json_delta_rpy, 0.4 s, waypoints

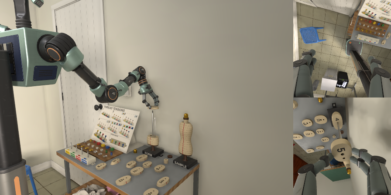R 584 -411 334, -2 -45 -89, 96 -27 11, 41, tips 0 -30 145, 12 31 147, -12 27 146. L 315 327 547, 0 0 -100, 0 -100 0, 126, tips 0 75 145, 12 -74 147, -12 -74 147. Base. Camera -497 -995 591, 85 50 -16, 50 -87 -2

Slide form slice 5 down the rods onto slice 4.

{"right": {"position": {"x": 7.8, "y": 7.3, "z": -10.9}, "rotation": {"roll": 0.2, "pitch": 0.8, "yaw": -4.1}, "grip": 0.21, "thumb": {"thumb_x": 0.0, "thumb_y": 10.1, "thumb_z": -2.2}, "index": {"index_x": 0.0, "index_y": -10.7, "index_z": -2.0}, "middle": {"middle_x": 0.0, "middle_y": -5.5, "middle_z": -1.2}}, "left": {"position": {"x": -1.0, "y": -0.5, "z": 0.4}}, "base": {"forward": -0.1, "left": 0.0, "turn_left": 0.0}}
